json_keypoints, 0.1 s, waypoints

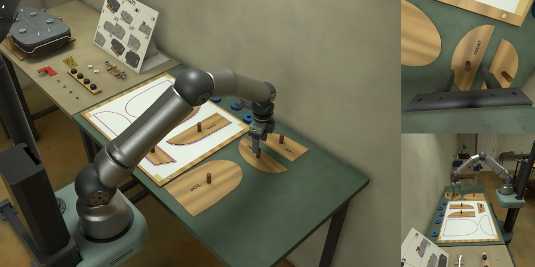R 635 -65 70, 0 1 -100, 94 34 1, 64. Base. Camera -247 -821 1119, 48 59 -65, 76 -65 -3
{"arm": {"points": [634.3, -65.7, 190.0, 595.3, -79.5, 69.8, 674.2, -50.7, 70.2]}, "base": [0.0, 0.0, 0.000]}

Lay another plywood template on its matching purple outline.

{"arm": {"points": [635.0, -66.3, 149.2, 594.9, -78.9, 29.2, 673.8, -50.0, 29.2]}, "base": [-0.1, -0.3, 0.000]}
